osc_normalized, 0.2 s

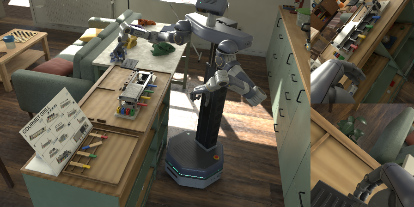R 430 -483 192, -24 29 -93, 62 -69 -38, 5, tips 15 35 125, 24 54 125, 8 56 126, -10 43 56, -22 42 51. L 362 307 232, -1 0 -100, -26 97 0, 66, tips 15 -6 125, 24 -88 126, 6 -87 125, -10 -40 66, -21 -39 59. Base. Camera 1368 1235 1154, -48 -66 -58, -82 58 3

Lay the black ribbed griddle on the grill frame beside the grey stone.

[0.006, 0.268, 0.060, -0.017, -0.008, -0.007, 1.00, 0.000, 0.000, 0.000, 0.000, 0.000, 0.000, 0.000, 0.000, 0.000, 0.000, 0.000, 0.000, 0.000, 0.000, 0.000, 0.000, 0.000, 0.000, 0.000, 0.000, 0.000, -0.38, 0.000, 0.000, 0.000, 0.000, 0.000, 0.000, 0.000, 0.000, 0.000, 0.000, 0.000, 0.000, 0.000, 0.000, 0.000, 0.000, 0.000, 0.000]
